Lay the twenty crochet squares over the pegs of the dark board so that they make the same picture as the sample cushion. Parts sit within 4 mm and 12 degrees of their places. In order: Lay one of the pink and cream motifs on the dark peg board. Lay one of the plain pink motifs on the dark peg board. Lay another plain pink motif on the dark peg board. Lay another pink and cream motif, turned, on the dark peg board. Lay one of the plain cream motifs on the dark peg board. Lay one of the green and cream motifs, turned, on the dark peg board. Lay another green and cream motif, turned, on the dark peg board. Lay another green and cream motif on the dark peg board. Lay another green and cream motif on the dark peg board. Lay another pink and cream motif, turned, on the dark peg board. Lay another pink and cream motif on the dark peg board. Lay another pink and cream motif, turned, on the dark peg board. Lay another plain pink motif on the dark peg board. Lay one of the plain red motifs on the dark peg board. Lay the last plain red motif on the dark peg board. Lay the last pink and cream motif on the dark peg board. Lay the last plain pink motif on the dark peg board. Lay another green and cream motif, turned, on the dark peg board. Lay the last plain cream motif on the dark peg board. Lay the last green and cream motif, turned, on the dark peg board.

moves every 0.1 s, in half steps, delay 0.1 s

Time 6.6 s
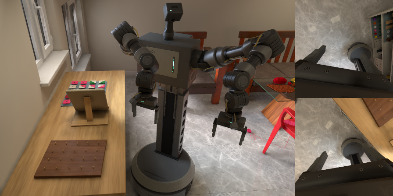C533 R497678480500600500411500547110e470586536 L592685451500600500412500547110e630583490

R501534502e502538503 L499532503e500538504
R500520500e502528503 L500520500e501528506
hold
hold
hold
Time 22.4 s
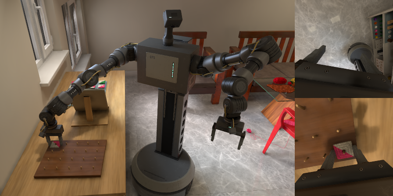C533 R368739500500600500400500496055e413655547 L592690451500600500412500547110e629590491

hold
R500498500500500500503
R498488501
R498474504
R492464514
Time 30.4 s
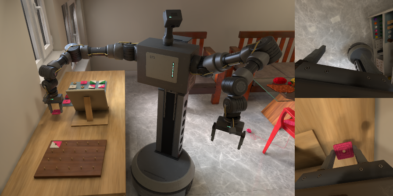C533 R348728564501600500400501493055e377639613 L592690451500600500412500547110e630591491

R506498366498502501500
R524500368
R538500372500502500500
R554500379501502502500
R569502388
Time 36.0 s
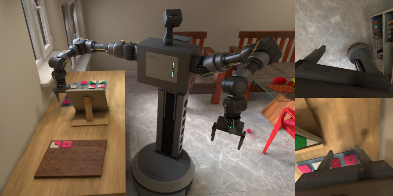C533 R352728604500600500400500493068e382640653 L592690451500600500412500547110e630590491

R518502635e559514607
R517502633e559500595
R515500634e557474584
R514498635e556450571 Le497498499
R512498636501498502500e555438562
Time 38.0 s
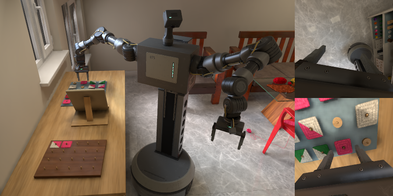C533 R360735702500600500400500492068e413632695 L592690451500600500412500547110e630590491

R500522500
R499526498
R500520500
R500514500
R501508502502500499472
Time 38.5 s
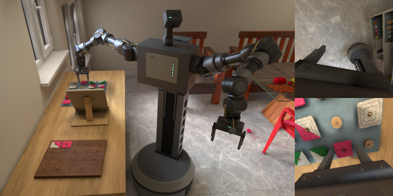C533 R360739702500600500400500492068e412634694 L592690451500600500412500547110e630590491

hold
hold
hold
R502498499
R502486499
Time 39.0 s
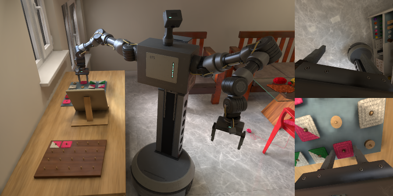C533 R360740703501600500400501492055e411635694 L592690451500600500412500547110e630590491

R501472497
R499462487
R498458471
R494460445
R491466421
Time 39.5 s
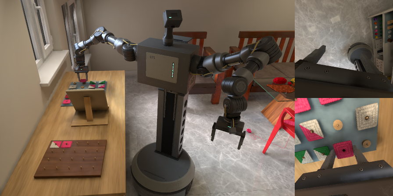C533 R360733700500600500400500492055e413631695 L592690451500600500412500547110e630590491

R489476399
R488484383e478506483
R486492372e469516477
R485498370498502501500
R486502367
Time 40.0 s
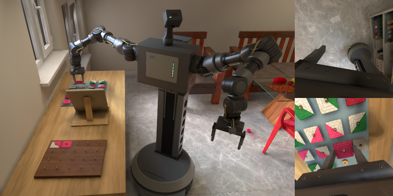C533 R358727674500600501400500492055e409629692 L592690451500600500412500547110e629590491

R487500369
R486500367 L500500500
R487500369
R487500369
R489500368
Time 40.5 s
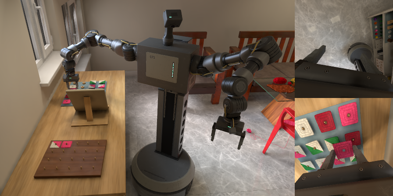C533 R354728641500600500400500493055e396634678 L592690451500600500412500547110e630590491

R489500368500502500500
R487500369
R487500369
R487500369
R488500371e461520388
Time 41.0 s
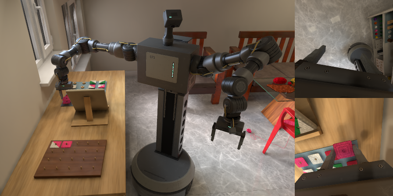C533 R352728608500600500400500493055e383641656 L592690451500600500412500547110e630590491

R489500368e469510383
R490498367e475496377
R491500369e484480373
R491500369500502500500e494474365
R492500370e502468360
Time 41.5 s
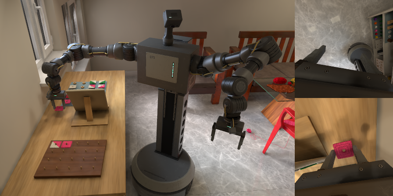C533 R349728575500600500400500493055e377642626 L592690451500600500412500547110e629590491

R500498371e510474362
R507496371e524488365
R522498373
R536502376
R550502379
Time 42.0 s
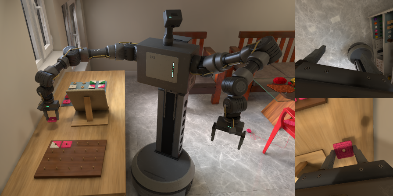C533 R351727543501600501400501494055e381638591 L592690451500600500412500547110e630590491

R560500385
R571500390498502501500
R578500395
R586500399
R592500405
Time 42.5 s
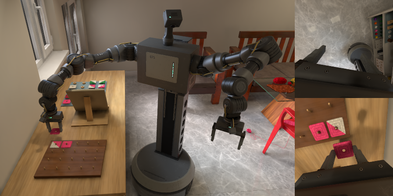C533 R366728514500600500400500495055e394641566 L592690451500600500412500547110e629590491

R597504409e567506425
R596508416e569502429
R591514427e567506437
R579518441500502500500e563514449
R557520460e547516461
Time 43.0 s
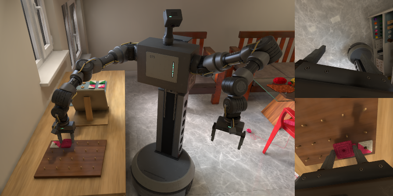C533 R390729492500600500400500495055e411642547 L592690451500600500412500547110e629590491

R540516473
R518510487
R507504496
R500500500
hold
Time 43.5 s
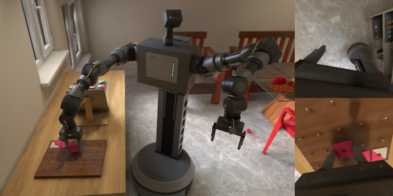C533 R399733486500600500400500496055e419645542 L592690451500600500412500547110e630590491

hold
R499506503
R499512503
R498516501
R500518500
R500522500
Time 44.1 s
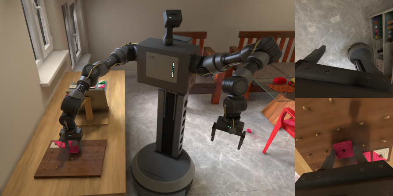C533 R399735486500600500400500496055e419647542 L592690451500600500412500547110e630590491

R500524500
R500518500
R500512500500500500510
R500504500500500500509
hold
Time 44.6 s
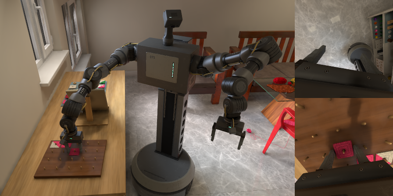C533 R399739486500600500400500496065e421650541 L592690451500600500412500547110e630590491

hold
R500498500500500500504
R500486500
R497472502
R486462508
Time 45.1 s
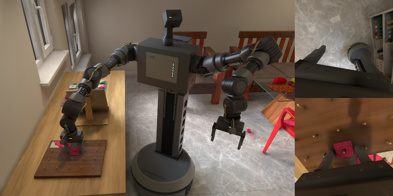C533 R399738486500600500400500496068e421650541 L592690451500600500412500547110e630590491

R476460518
R457464534
R437468546500498500500
R418478565
R407484577500496500500
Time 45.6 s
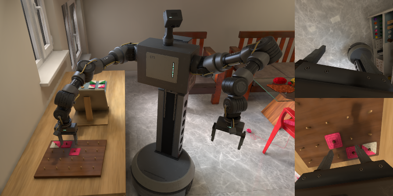C533 R389729493500600500400500495068e411643547 L592690451500600500412500547110e630590491

R404492588500494500500
R406496594500494500500
R413498599500494500500e437484584
R418500603500492500500e443484587
R426500608500490500500e446484590
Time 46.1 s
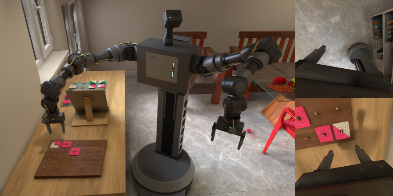C533 R366728516500600500400500490068e394639566 L592690451500600500412500547110e630590491

R431500612500490500500
R438500616500490500500
R447500620500490500500
R456498626502488499500
R466498627502488499500
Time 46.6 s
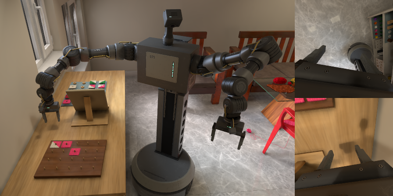C533 R350728545500600500402500482068e381636590 L592690451500600500412500547110e630590491

R478500631500484500500
R488500632500482500500
R500500632500480500500
R509500631500478500500
R519500629500476500500
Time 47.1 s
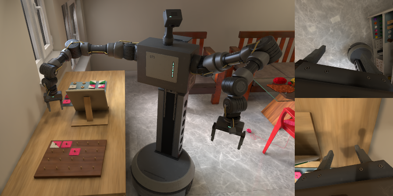C533 R345728577500600500406500467068e376635621 L592690451500600500412500547110e630590491

R527498627500476500500
R536500626502474499500
R543500626502472499500
R550502622500468500500
R555502619500466500500
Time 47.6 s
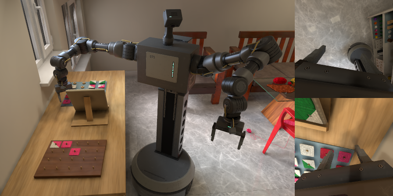C533 R353728609500600500416500446068e383639654 L592690451500600500412500547110e630590491

R559502617500466500500e565514612
R561500617502464499500e569488603
R563498616502462499500e574458596
R566498610500460500500e575434583
R568498609500458500500e581434577
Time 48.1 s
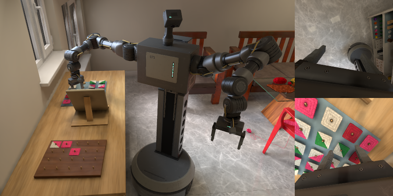C533 R368728639500600500437500422068e399640682 L592690451500600500412500547110e630590491

R569498608500458500500
R574498607500454500500
R574500604500454500500e598470564
R576508603500452500500e598478555
R576516599500452500500e595486547
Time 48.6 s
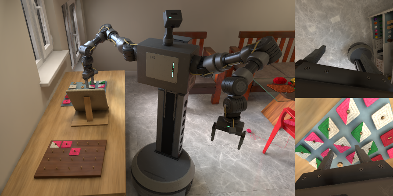C533 R386728666499600500471500404068e421627700 L592690451500600500412500547110e630590491

R569522589502454499500e584492537
R561524575502458499500
R544526555500468500500
R530524538500480500500
R514516519500490500500
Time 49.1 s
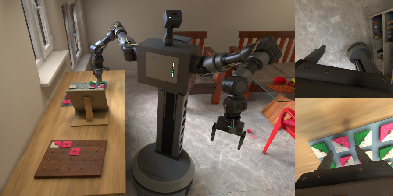C533 R401733685499600500505500400068e441625709 L592690451500600500412500547110e630590491

hold
hold
hold
R501510497
R501522497
R500526500
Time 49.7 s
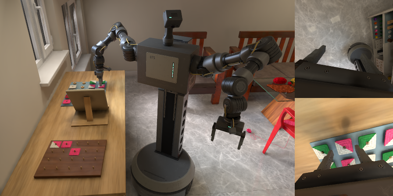C533 R402735686500600500508500400068e442626710 L592690451500600500412500547110e630590491

R498520501
R500514500
R500508500500500500472
hold
hold
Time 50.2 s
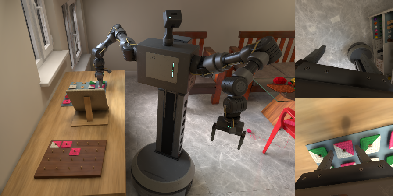C533 R402740686500600500508500400068e441629710 L592690451500600500412500547110e630590491

hold
hold
hold
R500498500
R500486500
R499474498
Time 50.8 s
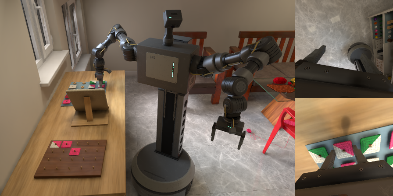C533 R402740686500600500508500400055e441629710 L592690451500600500412500547110e630590491

R493462488500506500500e501478497
R482458476500514500500e486482492
R466460457500524500500e464486484
R452466438499532498500e444494478
R439476418499540498500e424506469
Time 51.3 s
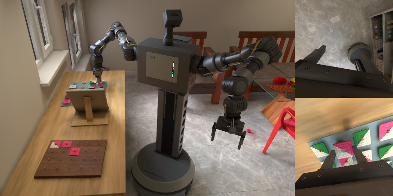C533 R398731682499600500499500400055e439625709 L592690451500600500412500547110e629590491

R429484405500546500500e408514458
R425494398500550500500e400522449
R424498394500550500500e400526442
R427500390500548500500e399530433
R427500387500546500500e404534425
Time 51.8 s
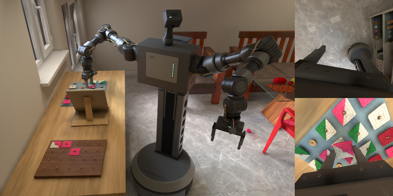C533 R381728658500600500461500408055e417628698 L592690451500600500412500547110e630590491

R427498387501544502500
R432502387500542500500
R435498385500542500500
R436500382500540500500
R440500382501536502500
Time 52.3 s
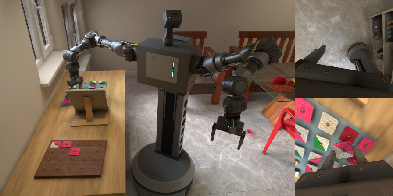C533 R364728629501600500429500429055e394636676 L592690451500600500412500547110e630591491

R444500380501534502500
R448500375499532503500
R451500373498532501500e453520379
R457500374500528500500e463512372
R462498371500526500500e470502365
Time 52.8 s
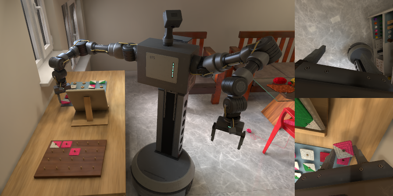C533 R351728599500600500411500454055e380643648 L592690451500600500412500547110e630590491

R473500370501524502500e479492365
R480500366499524503500e490478363
R490498367499520503500e500472361
R500498368500518500500e513472358 Le502500499
R514500367500516500500e521484360
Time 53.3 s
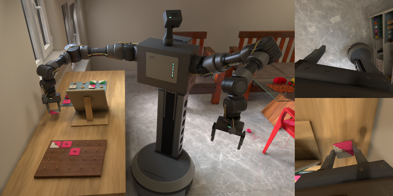C533 R344728565500600500404500473055e377640613 L592690451500600500412500547110e630590491

R522500369501514502500
R537496371498512501500
R553500377500512500500
R568500387500510500500
R582500393500510500500
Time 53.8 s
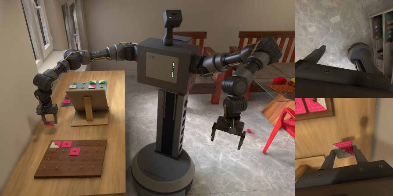C533 R352727533500600500401500486055e385640580 L592690451500600500412500547110e630591491

R593500404498508501500e534494441
R605500416498508501500e530488453
R614504429500508500500e528490459
R617510439499506498500e526494463
R608516454499504498500e521500470
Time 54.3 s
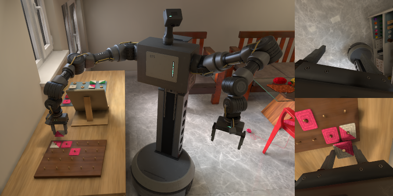C533 R376728510499600500400499494055e395639564 L592690451500600500412500547110e630590490

R595514464
R571520482
R549520488500502500500
R523510495
hold
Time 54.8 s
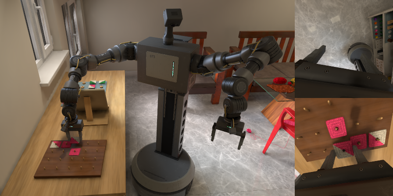C533 R398732502500600500400500496055e399641559 L592690451500600500412500547110e630590490

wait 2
R500500500
hold
R500506500
R499512503
R499516503
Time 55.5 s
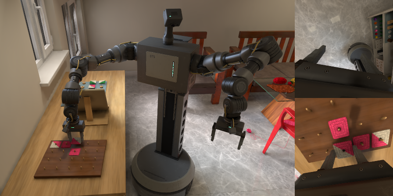C533 R399733502500600500400500496055e400641558 L592690451500600500412500547110e630590490

R501518502
R500518500
R500518500
R500512500
R500508500502500499510
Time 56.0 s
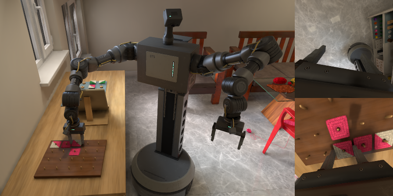C533 R399737502500600500400500496055e400644558 L592690451500600500412500547110e630590490

R500502500502500499509
hold
hold
R500498500498500501504
R500486500
